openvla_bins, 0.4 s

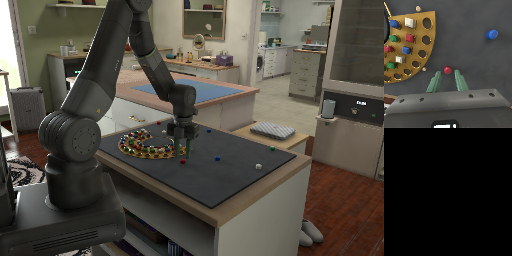R -34 97 1188, -2 95 33, 92 14 -36, 33. Base. Camera 533, 2 -94 -33

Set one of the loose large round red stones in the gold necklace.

128 138 133 128 128 128 78 128 128 128
